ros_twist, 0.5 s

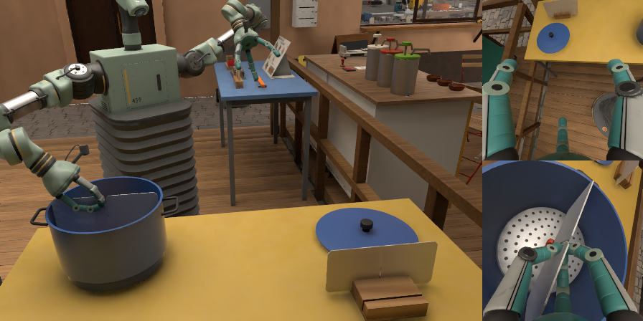R 519 -331 186, 33 60 -73, 89 -46 2, 0, tips 0 -9 146, 5 4 146, -5 4 145. L 355 318 434, 68 -7 -73, 2 -99 12, 142, tips 0 82 147, 71 -41 147, -71 -41 147. Base. Camera 1460 -527 694, -75 52 -41, 58 82 -3

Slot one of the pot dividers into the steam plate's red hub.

right_twist: {linear: {x: 0.001, y: 0.001, z: -0.056}, angular: {x: 0.00, y: 0.00, z: 0.00}}
right_gripper: {position: 0.023}
right_thumb: {thumb_x: 0.000, thumb_y: 0.000, thumb_z: 0.000}
right_index: {index_x: 0.000, index_y: 0.000, index_z: 0.000}
right_middle: {middle_x: 0.000, middle_y: 0.000, middle_z: 0.000}
left_twist: {linear: {x: 0.000, y: 0.000, z: 0.000}, angular: {x: 0.00, y: 0.00, z: 0.00}}
left_gripper: {position: 0.142}
left_thumb: {thumb_x: 0.000, thumb_y: 0.000, thumb_z: 0.000}
left_index: {index_x: 0.000, index_y: 0.000, index_z: 0.000}
left_middle: {middle_x: 0.000, middle_y: 0.000, middle_z: 0.000}
cmd_vel: {linear: {x: 0.000, y: 0.000}, angular: {z: 0.000}}
